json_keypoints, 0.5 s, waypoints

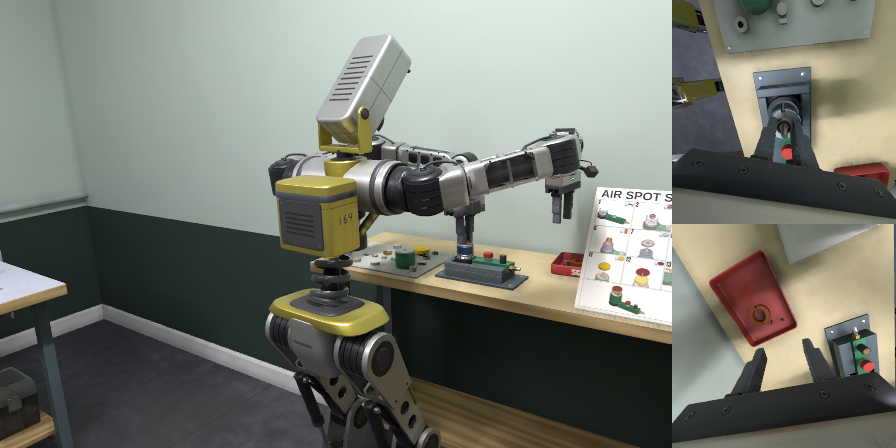R 544 -328 153, 0 0 -100, -100 8 0, 50. L 384 -122 102, 0 0 -100, 96 -26 0, 20. Base. Camera -975 -908 536, 71 67 -23, 67 -74 -6
{"right": {"points": [544.3, -327.9, 273.3, 579.5, -330.4, 153.3, 509.2, -325.0, 153.3]}, "left": {"points": [383.7, -121.4, 221.8, 403.2, -126.9, 101.8, 364.2, -116.3, 101.8]}, "base": [0.0, 0.0, 0.000]}

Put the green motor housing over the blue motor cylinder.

{"right": {"points": [544.3, -327.7, 273.4, 579.4, -330.1, 153.4, 509.2, -324.8, 153.4]}, "left": {"points": [383.7, -121.3, 225.8, 409.8, -128.7, 105.8, 357.4, -114.4, 105.8]}, "base": [0.1, 0.1, 0.000]}
